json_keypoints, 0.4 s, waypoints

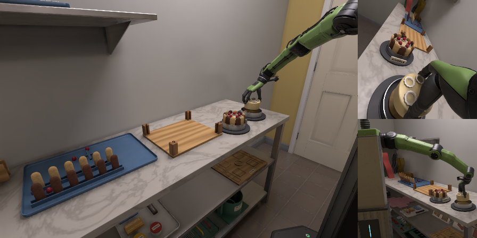R 77 -699 929, -1 -1 -100, 100 4 -1, 96, tips 15 -11 124, 21 103 125, 4 99 125, -12 94 122. Base. Camera 757 410 1323, -13 -91 -39, -99 16 -3
{"arm": {"points": [77.8, -697.8, 1049.0, 19.2, -701.5, 929.3, 135.1, -696.7, 928.6], "thumb": [14.8, -10.5, 123.5], "index": [20.6, 102.9, 125.0], "middle": [3.8, 98.7, 125.3], "ring": [-12.2, 94.0, 121.6]}, "base": [0.0, 0.0, 0.000]}

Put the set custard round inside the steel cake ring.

{"arm": {"points": [78.1, -699.0, 1006.8, 26.9, -702.1, 887.0, 128.1, -697.7, 886.5], "thumb": [15.9, 25.0, 127.6], "index": [18.7, 87.9, 128.0], "middle": [4.8, 87.8, 124.6], "ring": [-12.4, 92.4, 121.7]}}
